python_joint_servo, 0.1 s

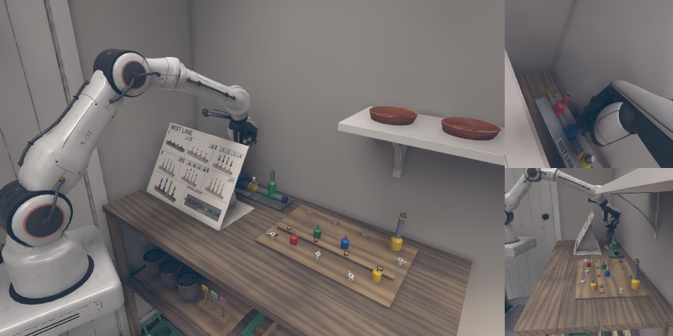R joints -16 37 76 19 45 -62, 749 290 148, -1 1 -100, 68 73 0, 3, tips 21 53 176, 34 78 178, 9 77 177, -14 57 87, -30 57 79. Torso joints 488. Base. Camera 110 -727 639, 52 74 -41, 82 -57 2
arm.servo_j([-0.278, 0.651, 1.325, 0.334, 0.777, -1.081])
arm.gripper.move(0.003)
arm.move_thumb(0.021, 0.053, 0.176)
arm.move_index(0.034, 0.078, 0.178)
arm.move_middle(0.009, 0.077, 0.177)
arm.move_ring(-0.014, 0.057, 0.087)
arm.move_little(-0.030, 0.057, 0.079)
torso.move(0.488)
base.move(0.000, 0.000, 0.000)

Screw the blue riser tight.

arm.servo_j([-0.304, 0.619, 1.375, 0.259, 0.677, -0.855])
arm.gripper.move(0.000)
arm.move_thumb(0.023, 0.077, 0.167)
arm.move_index(0.031, 0.064, 0.172)
arm.move_middle(0.008, 0.067, 0.173)
arm.move_ring(-0.014, 0.058, 0.083)
arm.move_little(-0.030, 0.058, 0.076)
